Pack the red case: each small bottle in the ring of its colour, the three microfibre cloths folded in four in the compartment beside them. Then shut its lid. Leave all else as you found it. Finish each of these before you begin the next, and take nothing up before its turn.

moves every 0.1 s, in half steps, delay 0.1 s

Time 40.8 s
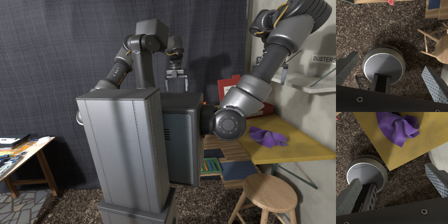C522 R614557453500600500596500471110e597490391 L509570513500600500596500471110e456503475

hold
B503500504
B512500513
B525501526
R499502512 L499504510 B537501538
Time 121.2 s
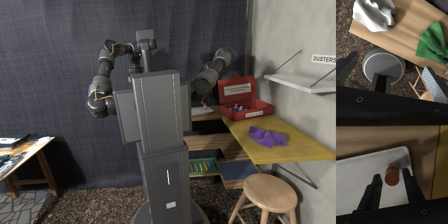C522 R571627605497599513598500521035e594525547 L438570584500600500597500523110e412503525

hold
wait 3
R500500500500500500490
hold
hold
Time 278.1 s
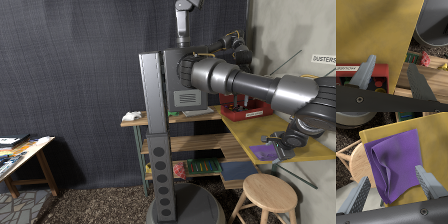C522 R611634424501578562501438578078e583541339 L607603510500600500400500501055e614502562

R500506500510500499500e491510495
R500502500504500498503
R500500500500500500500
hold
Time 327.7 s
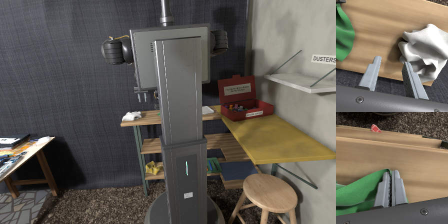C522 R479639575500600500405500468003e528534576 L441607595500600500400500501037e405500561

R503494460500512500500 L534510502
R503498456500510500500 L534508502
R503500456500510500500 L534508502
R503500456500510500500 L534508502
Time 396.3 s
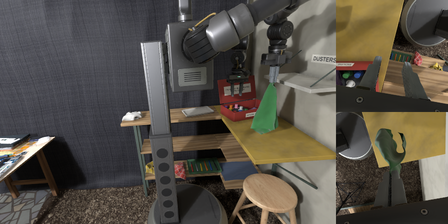C522 R618553450500600500600500499002e612464392 L596582499500600500400500501036e617486549

hold
R498500496 L502504496494502501500
R499500492 L507510493486502502503
R499498490 L512516487478502501500
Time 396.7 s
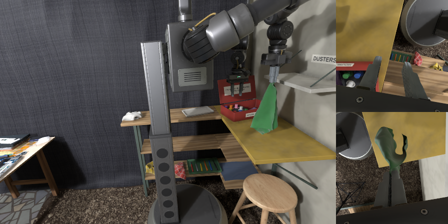C522 R618553450500600500600500499002e612464392 L596582499500600498400500501036e617487550

R499498488 L514520486471502503500
R498498484 L514522484468504502500
R498500484 L514520484466504502500
R498498484 L514520482466504502500
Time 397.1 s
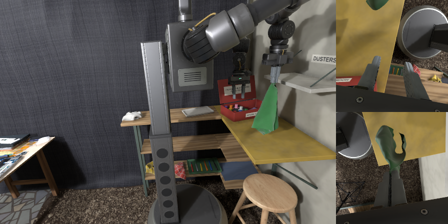C522 R618553447500600500600500499002e611464389 L598586496498598480400499503039e616496564

R498498484 L514520482467504504504
R498498482 L516520482468504502500
R498500482 L516518484468504502505
R498500482 L516518484466504502500
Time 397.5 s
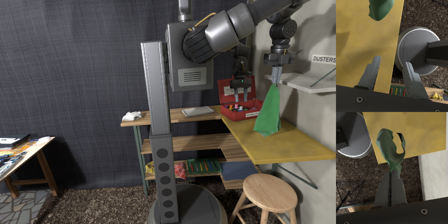C522 R618553444500600500600500499002e611464386 L601590492495591458400498507041e610509580

R498498484 L514518484465504504500e459558555
R498498484 L514518484465504504500e462550546
R498498484 L514516484468502502503e463552538
R498500482 L514516484468502502500e464556530
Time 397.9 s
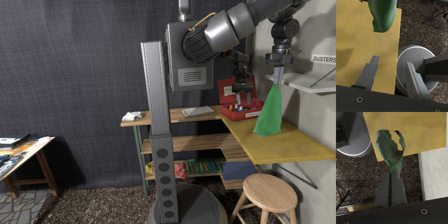C522 R617553440500600500600500499002e610464383 L605593489492579439401498510044e602521590

R498498482 L514516484466504502500e467552522
R498498484 L514516486466504502500
R498498484 L514516486468504502503
R497500488 L511512489473502503500
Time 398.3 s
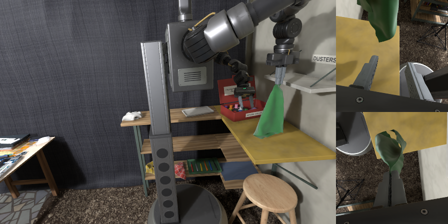C522 R617553437500600500600500499002e609464379 L608597486489562422401499513047e596531595

R499500490 L509508491480502502500
R499500494 L505504495
L502502498496500500500
hold
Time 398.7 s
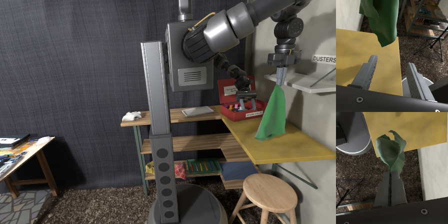C522 R617553435500600500600500499002e608464377 L610599484487550415401500515050e593537595

hold
hold
hold
hold
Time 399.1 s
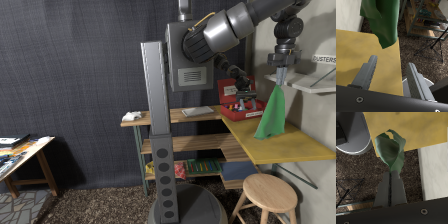C522 R617553435500600500600500499002e608464377 L610599484487550414401500515050e593537595

hold
hold
hold
hold
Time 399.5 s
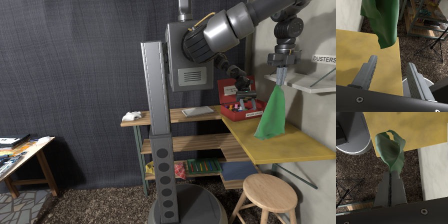C522 R617553435500600500600500499002e608464377 L610599484487550414401500515050e593537595

hold
hold
hold
hold
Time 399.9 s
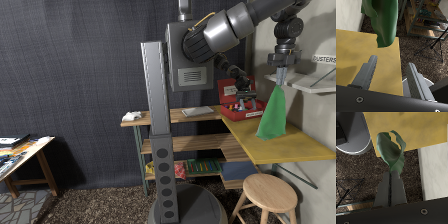C522 R617553435500600500600500499002e608464377 L610599484487550414401500515050e593537595

hold
hold
hold
hold
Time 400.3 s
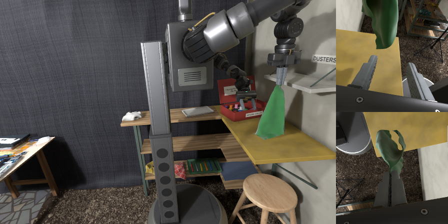C522 R617553435500600500600500499002e608464377 L610599484487550414401500515050e593537595

hold
hold
hold
hold
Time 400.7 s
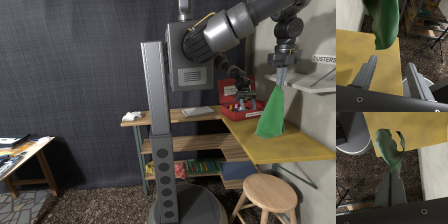C522 R617553435500600500600500499002e608464377 L610599484487550414401500515050e593537595

hold
hold
hold
hold
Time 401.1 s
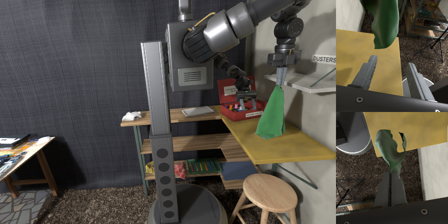C522 R617553435500600500600500499002e608464377 L610599484487550414401500515050e593537595

hold
hold
hold
hold
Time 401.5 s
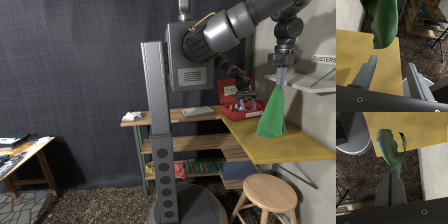C522 R617553435500600500600500499002e608464377 L610599484487550414401500515050e593537595

hold
hold
hold
hold
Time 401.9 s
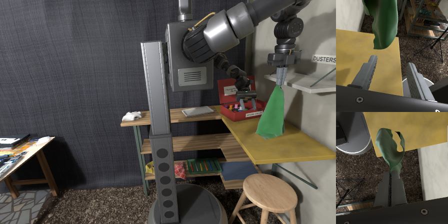C522 R617553435500600500600500499002e608464377 L610599484487550414401500515050e593537595

hold
hold
hold
hold
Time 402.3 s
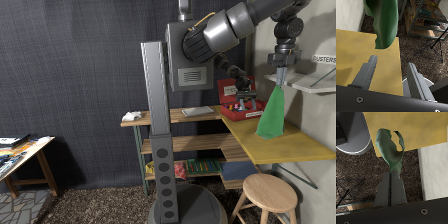C522 R617553435500600500600500499002e608464377 L610599484487550414401500515050e593537595

hold
hold
hold
hold
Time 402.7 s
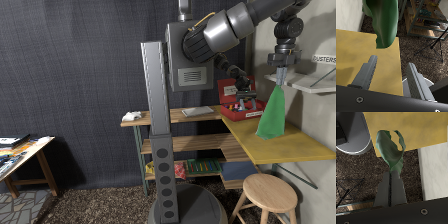C522 R617553435500600500600500499002e608464377 L610599484487550414401500515050e593537595

hold
hold
hold
hold
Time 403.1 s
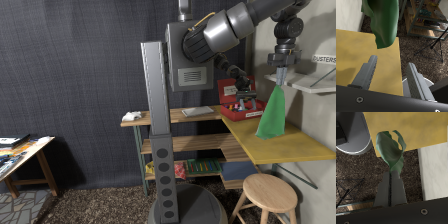C522 R617553435500600500600500499002e608464377 L610599484487550414401500515050e593537595

hold
hold
hold
hold
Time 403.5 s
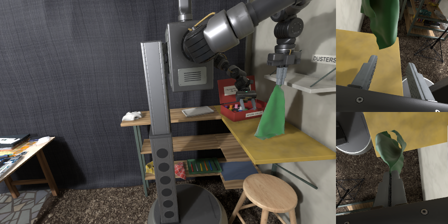C522 R617553435500600500600500499002e608464377 L610599484487550414401500515050e593537595

hold
hold
hold
hold
hold
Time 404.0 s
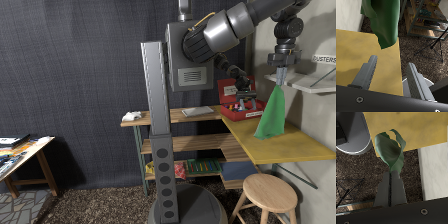C522 R617553435500600500600500499002e608464377 L610599484487550414401500515050e593537595

hold
hold
hold
R498498500500504500500 L500500500500498500500
R496498500500508500500 L500498498500496500500
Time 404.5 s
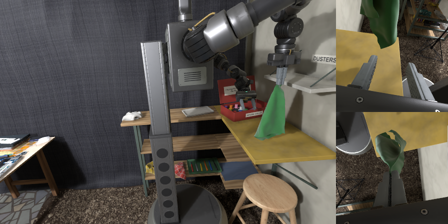C522 R617553435500600500600500499002e608464377 L610599484487550414401500515050e593537595

R492498499500514500500 L500496498500494500500
R488500499500518500500 L500494496500492500500
R488498501500520500500 L500494496500492500500
R488498501500518500500 L500494496500492500500
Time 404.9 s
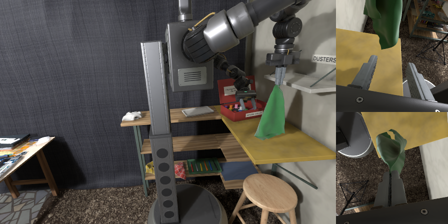C522 R615552435500600500599500489002e608464377 L610598483491550414401500510050e592538596

R488498501500518500500 L502494496502492500500
R488500499500518500500 L502494496502490500500
R488498499500520500500 L502492496500490500500
R488498499500520500500 L500494498500492500500
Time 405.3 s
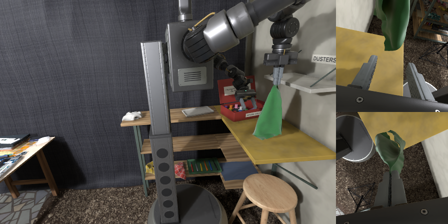C522 R613552435500600500597500476002e607464377 L610597483497551414400500504050e591538597

R488498501500518500500 L502494498500492500500
R488500501500518500500e496492502 L502494498502492500500
R488498501500518502500 L502494496500492500500
R488498499500520502500 L502494496500490500500
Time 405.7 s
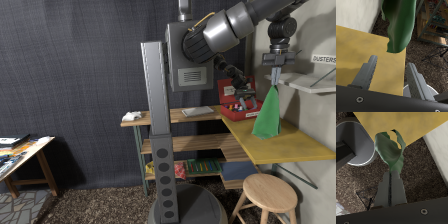C522 R610552435500600500593500463002e607463376 L611596482501551414400500498050e590539598

R490498501500520500500 L500494496500490500500
R490498501500520500500 L500494498502492500500
R488498501500518500500 L502494498502492500500
R488498499500518500500 L502494496500492500500
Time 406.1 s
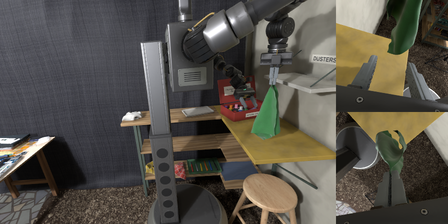C522 R608552435499600500587500451002e607462377 L611595482507552415400500492050e589539598

R488498499500518500500 L500494496500492500500
R488498499500518500500 L502494496500490500500
R488500501500520500500 L502494498502490500500
R488500501500520500500 L500494498500492500500
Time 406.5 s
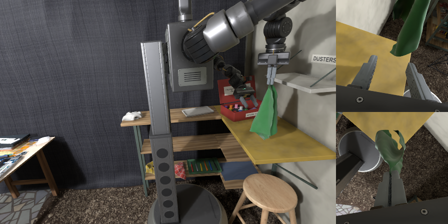C522 R606551434500600500580500440002e606462376 L612593481512552415401500485050e589540599

R488498501500518500500 L502494498500492500500
R488498499500518500500 L502494496500492500500
R490498499500520500500 L500494496502492500500
R490498499500518500500 L500494496502492500500
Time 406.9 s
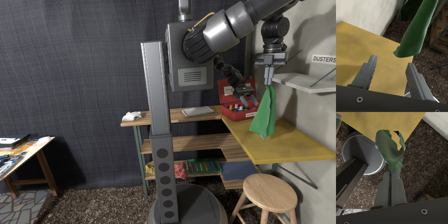C522 R603551434500600500571500430002e606461376 L612592481517552417402500480050e588541599

R490498501500514500500 L500496498500492500500
R492500501500512500500 L500496498500494500500
hold
hold
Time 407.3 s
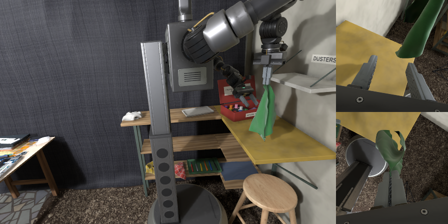C522 R602551434500600500564500423002e606461377 L612591480521553418403500475050e588541599

hold
hold
hold
hold
hold
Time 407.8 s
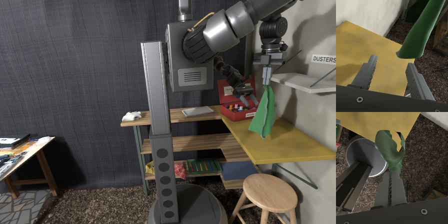C522 R602551434500600500564500423002e606461377 L612591480521553418403500475050e588541598

hold
hold
hold
hold
hold
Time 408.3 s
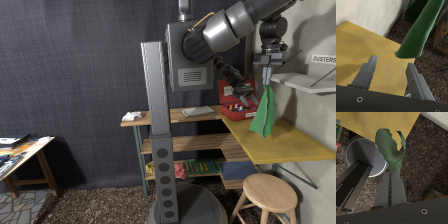C522 R602551434500600500564500423002e606461377 L612591480521553418403500475050e588541598

hold
hold
hold
hold
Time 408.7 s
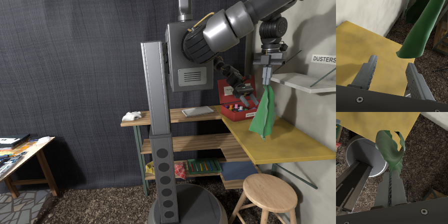C522 R602551434500600500564500423002e606461377 L612591480521553418403500475050e588541598

hold
hold
hold
hold
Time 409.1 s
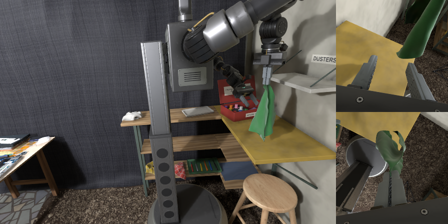C522 R602551434500600500564500423002e606461377 L612591480521553418403500475050e588541598

hold
hold
hold
hold
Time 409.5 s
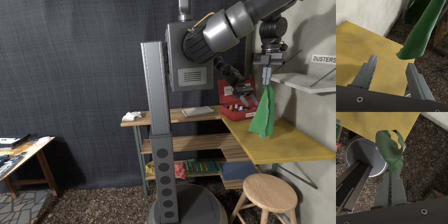C522 R602551434500600500564500423002e606461377 L612591480521553418403500475050e588541598

hold
hold
hold
hold
